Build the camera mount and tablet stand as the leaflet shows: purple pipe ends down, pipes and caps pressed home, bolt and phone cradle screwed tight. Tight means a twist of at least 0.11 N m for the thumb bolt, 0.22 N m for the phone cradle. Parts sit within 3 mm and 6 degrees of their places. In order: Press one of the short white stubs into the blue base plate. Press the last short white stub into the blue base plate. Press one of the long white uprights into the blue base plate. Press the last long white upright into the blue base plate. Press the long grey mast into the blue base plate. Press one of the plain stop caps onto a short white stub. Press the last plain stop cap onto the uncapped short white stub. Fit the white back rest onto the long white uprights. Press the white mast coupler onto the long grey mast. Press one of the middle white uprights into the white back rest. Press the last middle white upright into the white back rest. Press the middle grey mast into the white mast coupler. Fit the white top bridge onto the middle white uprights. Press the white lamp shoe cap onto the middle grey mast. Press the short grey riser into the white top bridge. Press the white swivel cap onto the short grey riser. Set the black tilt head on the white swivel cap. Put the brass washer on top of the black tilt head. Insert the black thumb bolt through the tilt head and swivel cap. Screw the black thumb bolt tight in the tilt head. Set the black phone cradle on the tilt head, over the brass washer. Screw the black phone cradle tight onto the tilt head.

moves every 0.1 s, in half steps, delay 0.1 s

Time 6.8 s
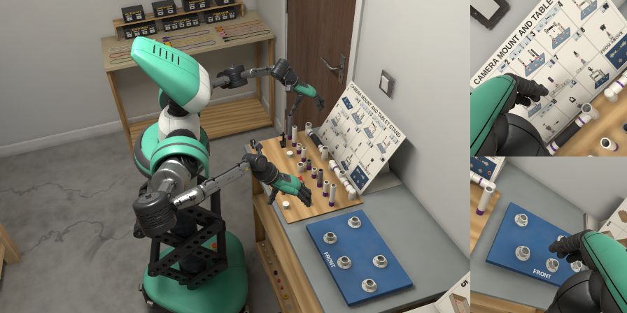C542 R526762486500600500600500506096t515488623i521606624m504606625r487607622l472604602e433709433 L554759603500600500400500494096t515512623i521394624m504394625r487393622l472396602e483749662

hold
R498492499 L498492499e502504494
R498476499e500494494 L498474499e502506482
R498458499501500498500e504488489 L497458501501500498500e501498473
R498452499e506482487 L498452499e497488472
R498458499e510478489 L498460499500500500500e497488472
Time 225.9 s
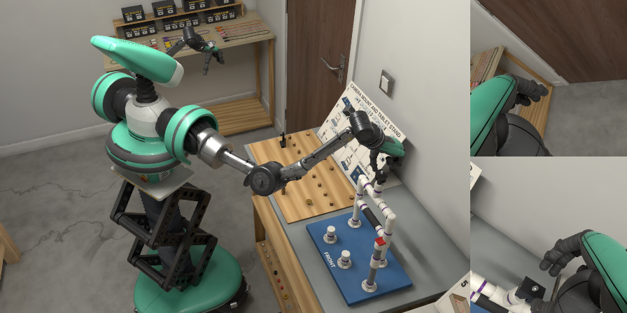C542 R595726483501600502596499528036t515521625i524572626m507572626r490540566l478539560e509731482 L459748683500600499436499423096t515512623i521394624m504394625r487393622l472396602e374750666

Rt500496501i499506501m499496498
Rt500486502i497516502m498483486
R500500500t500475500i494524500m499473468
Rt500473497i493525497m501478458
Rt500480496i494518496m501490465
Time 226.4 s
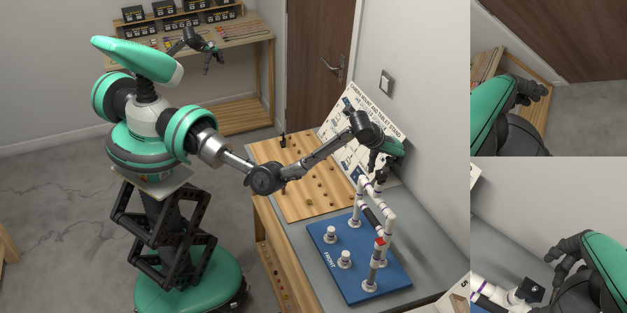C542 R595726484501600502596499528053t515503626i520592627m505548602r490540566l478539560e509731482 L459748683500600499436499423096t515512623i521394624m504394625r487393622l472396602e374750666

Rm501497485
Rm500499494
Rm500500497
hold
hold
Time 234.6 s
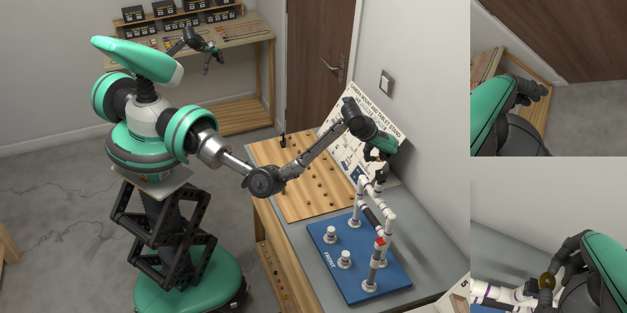C542 R594725485500600501600500504009t517530607i518562608m506544566r490542559l479541554e508733481 L459748683500600499436500423096t515512623i521394624m504394625r487393622l472396602e374750666

R504528495
hold
hold
hold
R503506499497500514500
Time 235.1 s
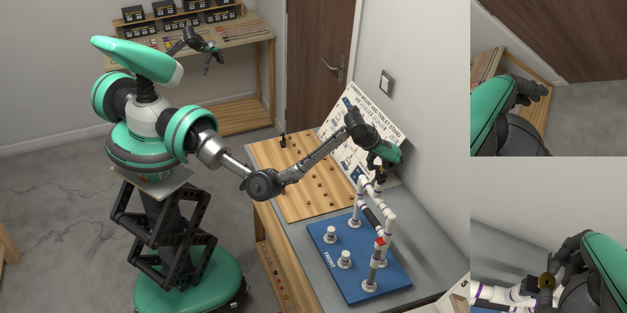C542 R595731483500600500600500501009t517530607i518562608m506544566r490542559l479541554e507736480 L459748683500600499436499423096t515512623i521394624m504394625r487393622l472396602e374750666

R504512499495500528500
R504512499494500523500
R502508501
R498508499
R498508499
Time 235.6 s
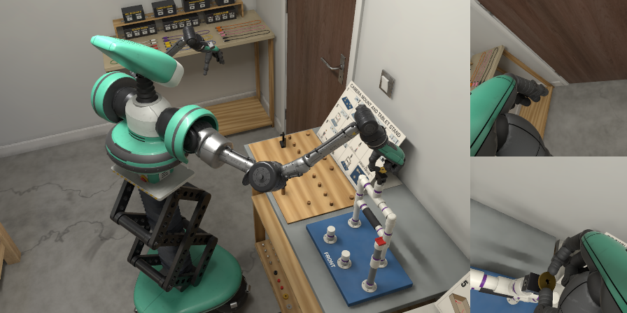C542 R595733483486599496599514501009t517530607i518562608m506544566r490542559l479541554e509729482 L459748684500600499436499423096t515512623i521394624m504394625r487393622l472396602e374750666

R498506499
R500506500
R501508498
R501510498
hold
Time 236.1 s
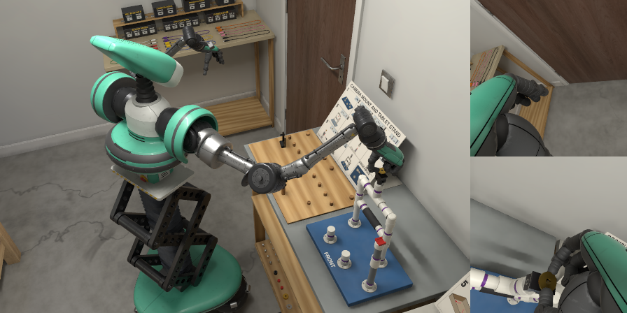C542 R595734483487599496599513501008t517530607i518563608m506544566r490542559l479541554e509730481 L459748684500600499436500423096t515512623i521394624m504394625r487393622l472396602e374750666

Rt501503498i500496500m500500501
hold
hold
R502490501t500503500i501495498
R500474500t500503500i501495498m500500499r500500499
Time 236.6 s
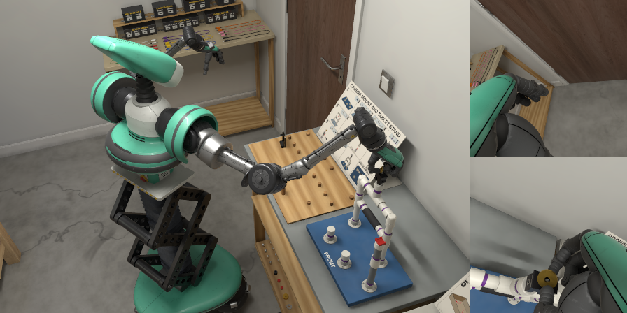C542 R595735483487599496599513501004t518533605i518559608m506544567r490542559l479541554e509731481 L459748683500600499436499423096t515512623i521394624m504394625r487393622l472396602e374750666

R498474499t500504500i501495498m500500498l500500499
Rt500504499i500495499m500500497r500501498l500501498
Rt500502501i500498502m500499508r500499507l501498506
Rt500502502i500498502l501498507
Rt500502501i500498501m500500508
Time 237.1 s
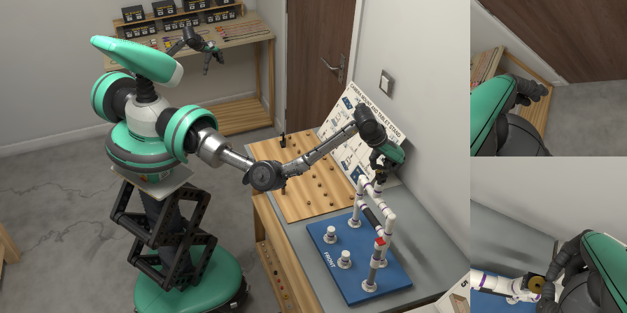C542 R595731483487599496599513501000t518537605i519553607m506543569r490541562l479540556e509728482 L459748683500600499436500423096t515512623i521394624m504394625r487393622l472396602e374750666

Rt499504501
Rt499504500i500499500
Rt500502500
Rt501502498i501496498m500500499l500500499
Rt501504497i501494497m500500497r500500497l500500498
